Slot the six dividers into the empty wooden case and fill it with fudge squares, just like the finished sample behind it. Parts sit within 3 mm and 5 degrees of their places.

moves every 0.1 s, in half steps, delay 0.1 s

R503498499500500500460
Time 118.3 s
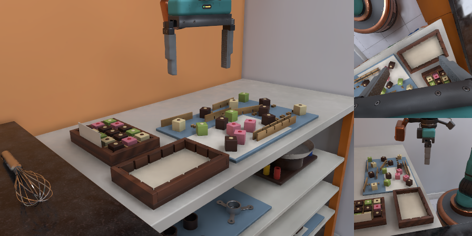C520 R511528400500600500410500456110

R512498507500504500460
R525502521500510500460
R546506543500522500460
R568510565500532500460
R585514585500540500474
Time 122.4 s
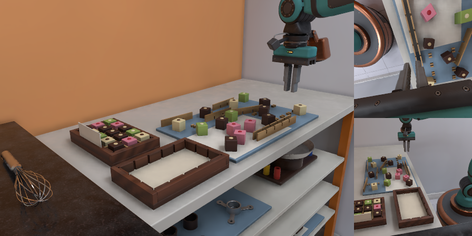C520 R584561473500600500434500575012

R503598499500498500500
R501586498
R501568498
R501540498
R501520498
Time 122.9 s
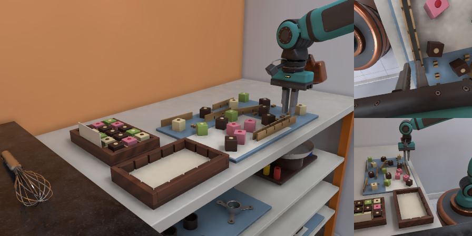C520 R584579473500600499434500575012

hold
hold
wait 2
R500500500
R500502500
R500506500
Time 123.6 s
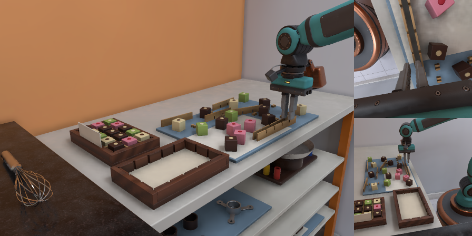C520 R584582473500600500434500575012

R500508500
R500508500
R501506498
R501504498
hold
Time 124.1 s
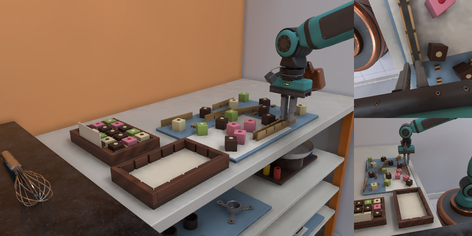C520 R584583474500600500434500575012

hold
hold
R501502498
R501506498
R501510498
R500512500
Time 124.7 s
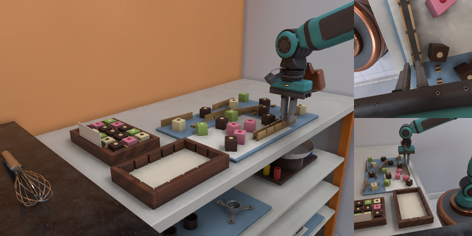C520 R584584474500600500434500575012

R500510500
R500508500
R501504498
hold
hold
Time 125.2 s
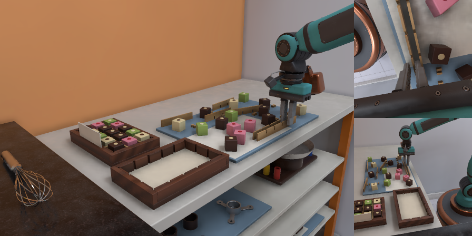C520 R584586474500600500434500575012

hold
R501498498500500500488
hold
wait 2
R501494498
R501488498
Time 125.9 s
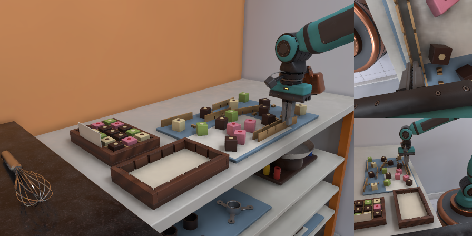C520 R584587474500600500434500575003

R501468498
R501442498
R491424492
R473422482
R444434465
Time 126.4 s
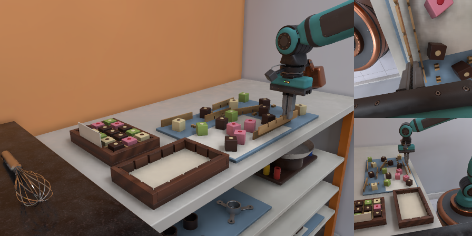C520 R583580474500600500434500575003

R416454446
R394472431
R382486424
R377494421
R375496420499498502500
